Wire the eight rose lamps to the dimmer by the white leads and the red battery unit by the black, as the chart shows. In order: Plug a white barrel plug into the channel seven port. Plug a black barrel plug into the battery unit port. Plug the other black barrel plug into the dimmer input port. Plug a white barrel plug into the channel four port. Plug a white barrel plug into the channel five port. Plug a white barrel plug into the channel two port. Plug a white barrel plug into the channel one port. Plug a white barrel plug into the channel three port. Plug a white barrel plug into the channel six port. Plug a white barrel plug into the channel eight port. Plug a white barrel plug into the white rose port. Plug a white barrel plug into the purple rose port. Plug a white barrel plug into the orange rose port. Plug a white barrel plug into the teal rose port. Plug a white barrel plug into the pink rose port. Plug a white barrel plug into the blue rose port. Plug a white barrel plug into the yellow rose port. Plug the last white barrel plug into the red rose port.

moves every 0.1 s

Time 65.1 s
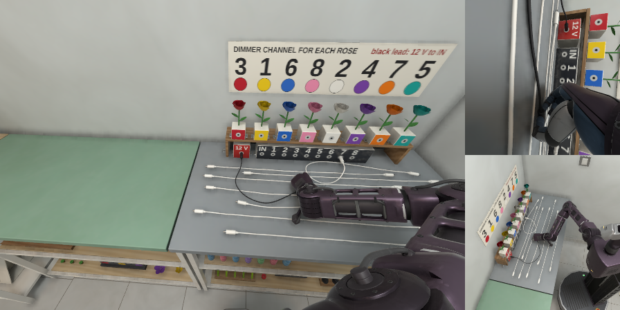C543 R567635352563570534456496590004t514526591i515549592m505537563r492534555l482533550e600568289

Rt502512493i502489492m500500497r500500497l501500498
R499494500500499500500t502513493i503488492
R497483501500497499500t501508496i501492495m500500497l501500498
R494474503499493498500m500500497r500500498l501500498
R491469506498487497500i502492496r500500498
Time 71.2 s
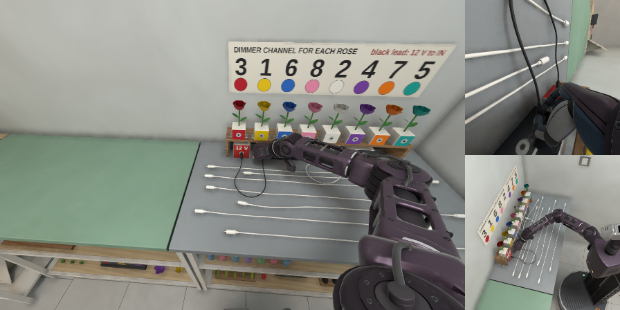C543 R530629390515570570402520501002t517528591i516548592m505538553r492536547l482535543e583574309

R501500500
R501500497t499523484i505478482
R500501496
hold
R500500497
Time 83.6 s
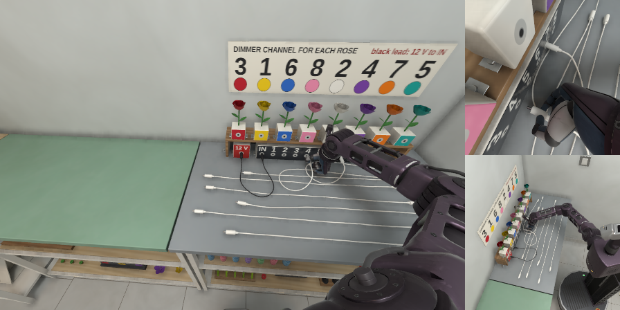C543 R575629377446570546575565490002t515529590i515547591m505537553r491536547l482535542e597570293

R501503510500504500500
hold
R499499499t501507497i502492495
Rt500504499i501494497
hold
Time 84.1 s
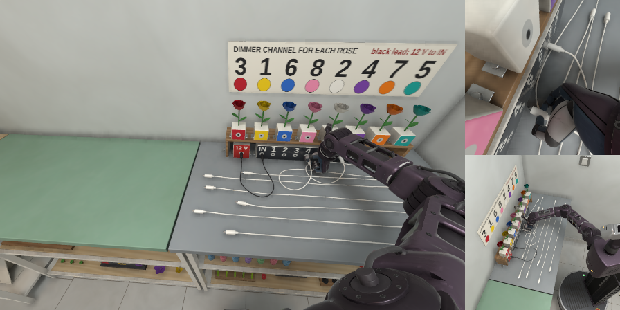C543 R575630379447570547575565488002t515528590i516547592m505537553r491536547l482535542e595573295

hold
Rt501506498
hold
hold
hold
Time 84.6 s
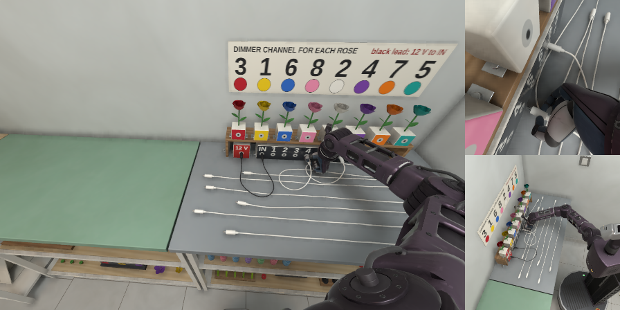C543 R575630379447570547575565488003t515527591i515547592m505537553r491536547l482535542e595573295

hold
R498499501503497500500
R498500502506494500500
R498500502505495500500
R499500502
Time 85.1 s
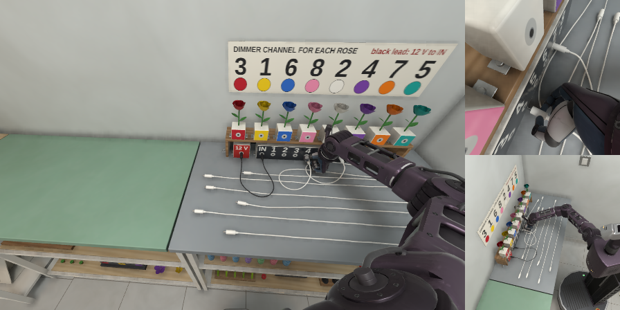C543 R575630380444567548575566496003t515527591i515547592m505537553r491536547l482535542e595572294

R499499503
R498499503
R498499503
R499499502
R500499502
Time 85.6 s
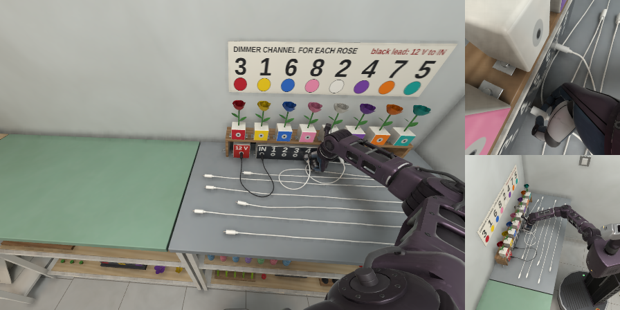C543 R575630381444567548575566496003t515527591i515547592m505537553r491536547l482535542e594573295

Rt500507497
R499499501t501508497i502493496
Rt501509496i502492495
Rt502510495i502490494
Rt502516491i502485489m500500501l500499501
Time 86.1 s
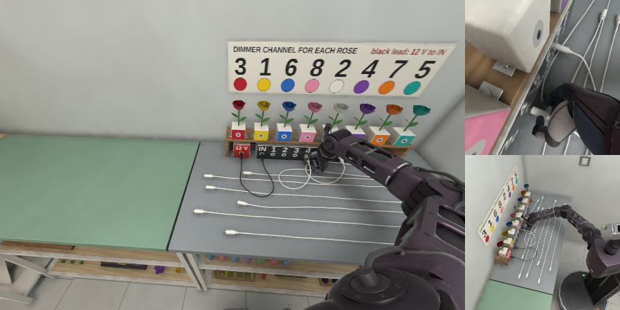C543 R575630381444567548575566496002t515528590i517548592m505537553r491536547l482535542e594573295

R498499501t504522486i504479483
R497498501
hold
R498499502m500500499l500501500
R498499504
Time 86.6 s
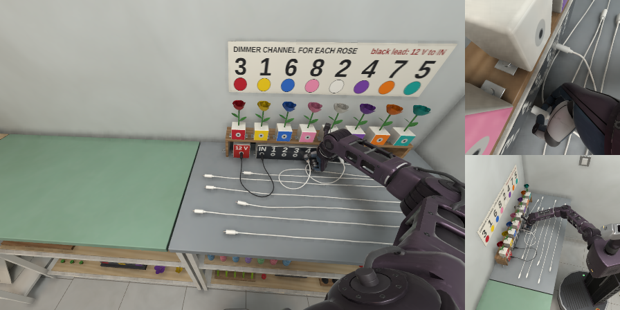C543 R574630382444567548575566496000t516529589i515547591m505537553r491536547l481535543e594574296

R498499506
R498498508
R498498509
R498498510
R498499510501499500500
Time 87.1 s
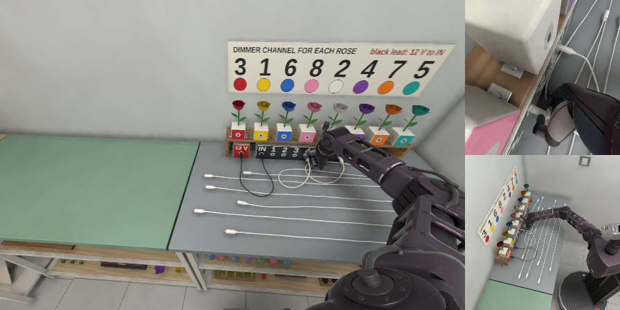C543 R574630384444568548575566496000t515530589i515548591m505537553r491536547l481535543e592575298

R498499508
R498498506
hold
hold
R498498501
R498498497
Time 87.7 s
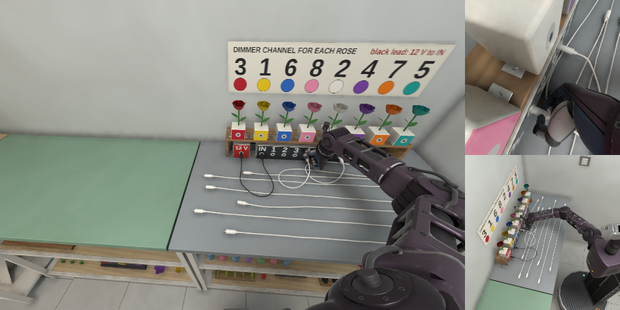C543 R574630384444567548575566497000t515530589i515548591m505537553r491536547l481535543e592575298

R498499497
hold
hold
R498498499t501516491i504483488
Rt500506498i501493497
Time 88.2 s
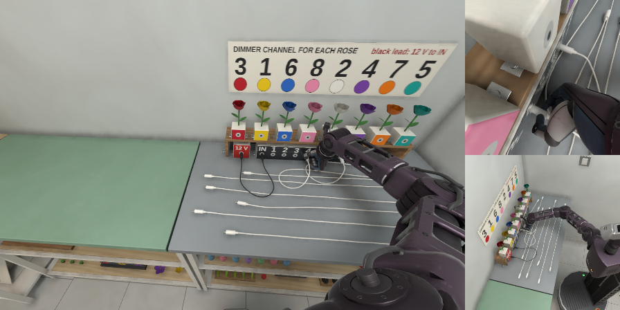C543 R574630383444567548575566497000t516530589i515548591m505537553r491536547l481535543e593575296

Rt500499500i500501500
Rt500497500i500502500
Rt500495499i500504499
Rt499494500i499505499m500499504r500498502l501499503
Rt499497501i499505499m500498506r500497503l500499503
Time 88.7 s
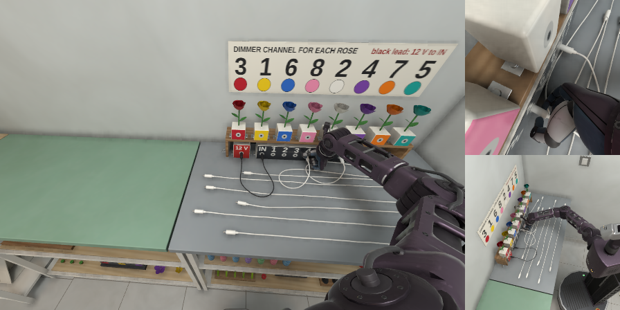C543 R574630383443567548575566497009t515524589i515554591m505537555r491535548l481535544e593574296

Ri499503500m500499508r500500504l500499503
Ri500500501r500500503
Rm500501504r500500502l501498503
Ri500499500r500500502
Rr500500502
R500498498l501500502
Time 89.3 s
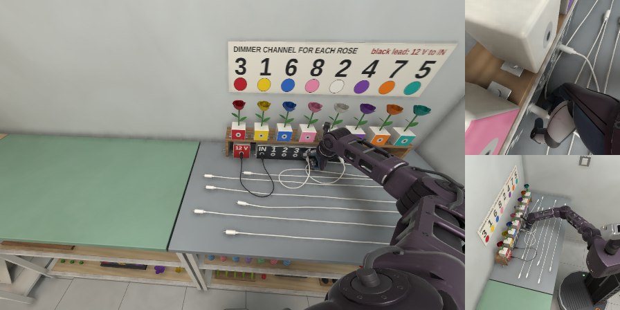C543 R574630383443567548575566497010t515524590i514555592m505536562r492534553l482532549e593574296

R504491491r500500502
R506484483501498499500
R498481474504492497500
R485481468506487495500r500499501
R474484467506484494500
